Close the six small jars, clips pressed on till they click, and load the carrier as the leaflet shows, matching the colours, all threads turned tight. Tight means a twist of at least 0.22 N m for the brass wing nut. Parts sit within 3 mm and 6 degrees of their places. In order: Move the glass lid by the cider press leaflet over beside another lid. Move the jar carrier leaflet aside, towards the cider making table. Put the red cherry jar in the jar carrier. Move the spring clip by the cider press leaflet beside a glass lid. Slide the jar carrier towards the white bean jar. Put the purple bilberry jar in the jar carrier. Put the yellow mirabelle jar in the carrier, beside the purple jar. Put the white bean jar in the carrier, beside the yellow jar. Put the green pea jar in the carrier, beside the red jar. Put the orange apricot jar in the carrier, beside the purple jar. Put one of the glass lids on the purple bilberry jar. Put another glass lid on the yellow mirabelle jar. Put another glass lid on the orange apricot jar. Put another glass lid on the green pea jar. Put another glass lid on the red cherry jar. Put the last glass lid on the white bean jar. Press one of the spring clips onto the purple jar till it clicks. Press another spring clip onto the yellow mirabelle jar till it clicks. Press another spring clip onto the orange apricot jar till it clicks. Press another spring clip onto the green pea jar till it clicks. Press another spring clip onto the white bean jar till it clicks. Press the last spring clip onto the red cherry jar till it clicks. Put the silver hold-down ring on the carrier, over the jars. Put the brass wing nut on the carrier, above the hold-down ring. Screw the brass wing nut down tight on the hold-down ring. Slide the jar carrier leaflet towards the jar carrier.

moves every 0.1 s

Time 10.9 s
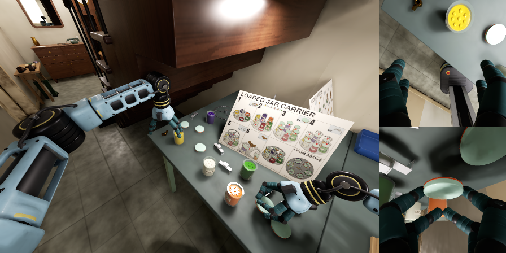C540 R565621299437577511483500401051t518468631i519535631m481508625r481492625e632555225 L477596363500600500599500484112t519566631i519434631m481434631r481566631e423550310 E509540

R485520500
R494519499
R498518499
R499513499
hold
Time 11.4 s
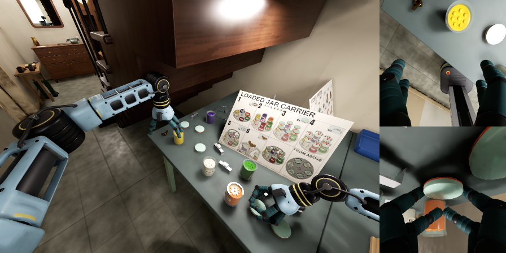C540 R563628299436576508487500401051t518468631i519535631m481508625r481492625e631555232 L477596363500600500599500484112t519566631i519434631m481434631r481566631e423550310 E509540

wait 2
Rt500514498i499479496
Rt500505499i500493499
Rt500499500i500501500m500501500r500499500
Rt500497500i500503500m500503500r500497500
Rt500495500i500505500m500505501r500494501
Rt500487500i500513500m500526505r500474505
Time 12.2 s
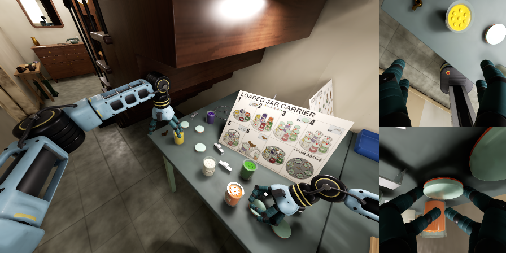C540 R563628299436577508487500401059t518463631i519538631m481512626r481488626e631555233 L477596363500600500599500484112t519566631i519434631m481434631r481566631e423550310 E509540

Rt500486500i500514500m500527505r500473505
Rt500488500i500514500m500524504r500477504
Rt500497500i500509499m500514501r500487501
Rt500502500i500506499r500493500
Rt500505500i500497500m500504500r500496500
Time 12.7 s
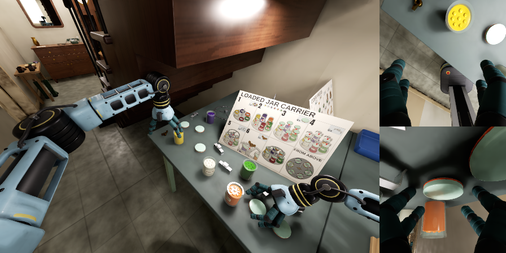C540 R563628299436577508487500401085t518452631i519553630m481540631r481460631e631555233 L477596363500600500599500484112t519566631i519434631m481434631r481566631e423550310 E509540

Rt500506500i500494500
Rt500506500i500493500
Ri500494500
R500498499i500493500 L499499497
R500490499t501506500i500491501m500493500r500507500 L498499486500503500500
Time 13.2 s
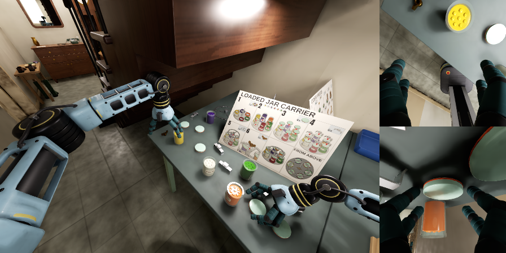C540 R563628299436577508487500401069t518458631i519544631m481541631r481459631e631555232 L477596363500600500599500484112t519566631i519434631m481434631r481566631e423550310 E509540

R501479499t501510500i500486500m500486499r500514499 L497499472500506500500
R506468498499502498500t500499500i500499500m500502500r500498500 L495500453500510500500
R515461497498505497500t500505500i500496500m500496500r500504500 L493500438500512500500
R531460496495509494500t500506500i500490500m500495500r500505500 L491500429500514500500
R545461494493513492500t500511500m500495500r500505500 L491499424499516500500
